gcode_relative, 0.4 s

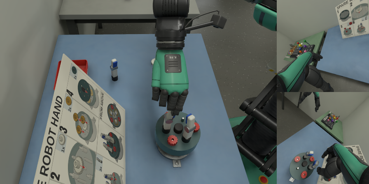R 555 -185 221, 0 0 -100, 63 77 0, 20, tips 15 23 125, 15 72 126, 6 44 74, -10 40 66, -21 39 59. L 543 178 242, 0 0 -100, -100 0 0, 96, tips 15 12 123, 21 -106 124, 4 -106 125, -12 -107 122, -28 -104 102. Base. Camera 849 8 686, -42 -46 -78, -75 66 2

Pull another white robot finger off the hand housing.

T1 G91 G1 X-1.9 Y0.9 Z-13.1 A0.0 B0.1 C-0.5 S20.2
